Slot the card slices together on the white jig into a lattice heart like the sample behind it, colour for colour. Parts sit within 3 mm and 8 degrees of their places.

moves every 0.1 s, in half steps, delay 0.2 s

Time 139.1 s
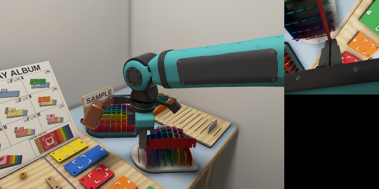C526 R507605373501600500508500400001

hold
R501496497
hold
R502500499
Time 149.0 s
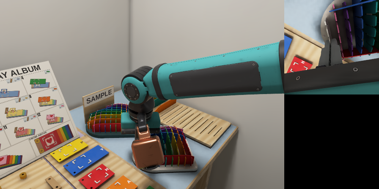C526 R505613382500600510600499507001

R504500498
R501500497
R499504498498500501500
R501506497496500500500
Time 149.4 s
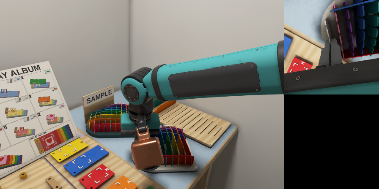C526 R504614382500600510600499507001

R502506499488500499500
R503506501483500498500
R501504502484500499500
hold
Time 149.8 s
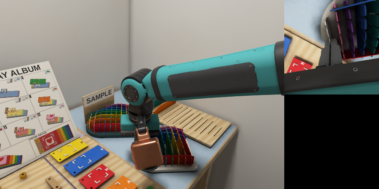C526 R504615382500600506600499507001

hold
hold
R502500499500500500511
hold
